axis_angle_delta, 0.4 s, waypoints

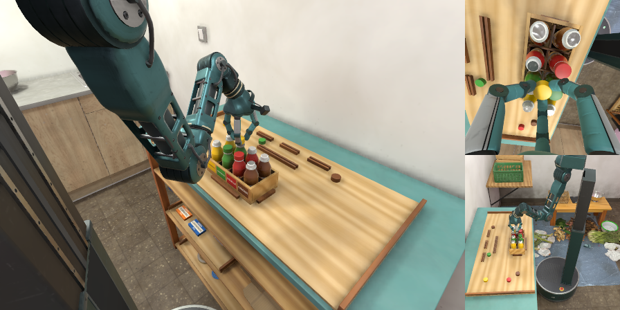R 375 273 172, 0 0 -100, -100 4 0, 25, tips 0 -21 151, 18 10 152, -19 11 152. Base. Camera 102 -350 577, 30 77 -57, 92 -39 -4

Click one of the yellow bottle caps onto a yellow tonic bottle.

position: -5.3 6.3 -0.3; rotation: 0.02 0.07 1.00 3.6; gripper: 1.1; thumb: 0.0 1.5 -0.7; index: -2.0 -1.1 -1.1; middle: 2.0 -1.1 -1.1
base: 0.0 0.0 0.0
